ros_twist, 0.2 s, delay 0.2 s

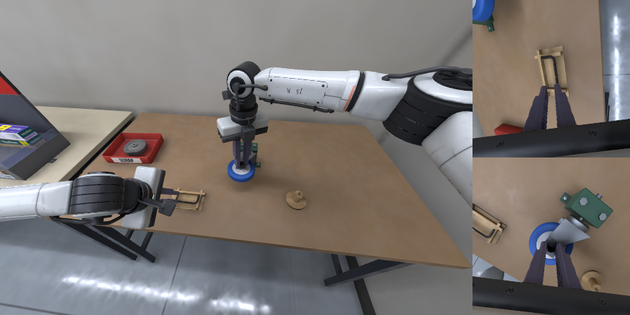R 509 -18 127, 0 0 -100, 36 -93 0, 18. L 411 196 72, 49 -7 -87, -86 12 -50, 14. Base. Head 0 46. Camera 151 0 519, 69 0 -72, 0 -100 0

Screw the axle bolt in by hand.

right_twist: {linear: {x: 0.000, y: 0.000, z: 0.000}, angular: {x: 0.01, y: 0.01, z: -0.15}}
right_gripper: {position: 0.007}
left_twist: {linear: {x: 0.000, y: 0.000, z: 0.000}, angular: {x: 0.00, y: 0.00, z: 0.00}}
left_gripper: {position: 0.014}
cmd_vel: {linear: {x: 0.000, y: 0.000}, angular: {z: 0.00}}
head: {pan: 0.00, tilt: 0.00}
